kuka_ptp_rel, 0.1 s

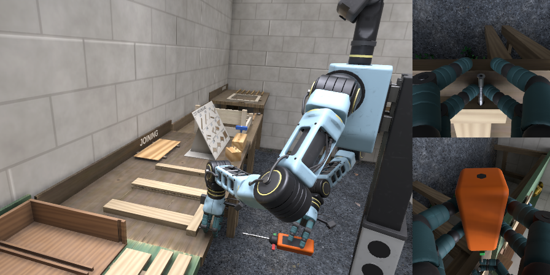R joints -9 14 -75 95 17 -25 -37, 107 193 807, 3 83 -55, -17 55 82, 34, tips 18 -25 130, 19 26 131, -19 26 130, -19 -24 130. L joints 4 50 -36 107 39 -77 -36, 366 278 797, 5 2 -100, -29 96 0, 20, tips 19 18 131, 19 -18 131, -19 -10 129, -19 10 129. Torso joints 795. Base. Camera -29 952 1376, 52 -80 -31, -83 -55 4

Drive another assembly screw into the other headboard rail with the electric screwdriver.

R: GRIP(19.5)
L: PTP_REL {A1 0.51, A2 -0.32, A3 -0.05, A4 -0.69, A5 0.12, A6 -0.03, A7 -0.42}
L: GRIP(20.1)
